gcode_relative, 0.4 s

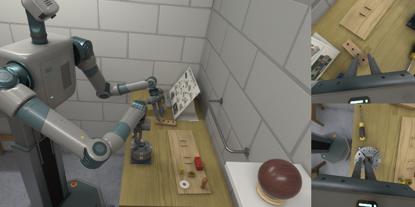R 463 175 132, -6 16 -99, 94 34 0, 12. L 476 539 64, 39 -16 -91, -37 -93 0, 35. Camera 843 -751 1043, -25 80 -54, 93 35 8

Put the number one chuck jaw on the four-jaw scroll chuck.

T1 G91 G1 X0.4 Y0.6 Z-8.5 A0.0 B0.0 C0.0 S0.3
T2 G91 G1 X0.0 Y-0.1 Z0.0
